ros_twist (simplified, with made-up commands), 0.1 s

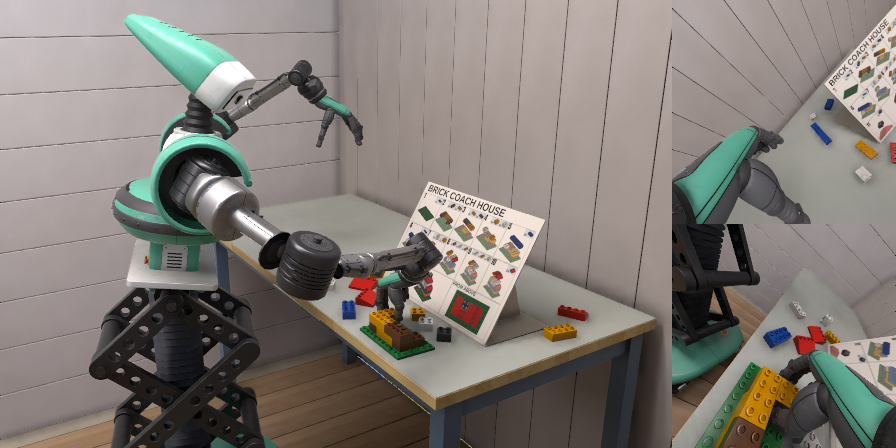R 453 -173 785, 0 0 -100, -24 97 0, 25, tips 15 24 124, 24 64 125, 6 65 125, -10 43 56, -22 42 51. L 446 312 1113, 0 0 -100, -100 -1 0, 96, tips 15 12 123, 21 -106 124, 4 -106 125, -13 -107 122, -28 -104 102. Base. Camera 49 -1445 1426, 20 93 -30, 98 -22 -1

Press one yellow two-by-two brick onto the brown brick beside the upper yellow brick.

right_twist: {linear: {x: 0.000, y: 0.000, z: 0.000}, angular: {x: 0.00, y: 0.00, z: 0.00}}
right_gripper: {position: 0.010}
right_thumb: {thumb_x: 0.000, thumb_y: 0.000, thumb_z: 0.000}
right_index: {index_x: 0.000, index_y: 0.000, index_z: 0.000}
right_middle: {middle_x: 0.000, middle_y: 0.000, middle_z: 0.000}
right_ring: {ring_x: 0.000, ring_y: 0.000, ring_z: 0.000}
right_little: {little_x: 0.000, little_y: 0.000, little_z: 0.000}
left_twist: {linear: {x: 0.000, y: 0.000, z: 0.000}, angular: {x: 0.00, y: 0.00, z: 0.00}}
left_gripper: {position: 0.096}
left_thumb: {thumb_x: 0.000, thumb_y: 0.000, thumb_z: 0.000}
left_index: {index_x: 0.000, index_y: 0.000, index_z: 0.000}
left_middle: {middle_x: 0.000, middle_y: 0.000, middle_z: 0.000}
left_ring: {ring_x: 0.000, ring_y: 0.000, ring_z: 0.000}
left_little: {little_x: 0.000, little_y: 0.000, little_z: 0.000}
cmd_vel: {linear: {x: 0.000, y: 0.000}, angular: {z: 0.00}}
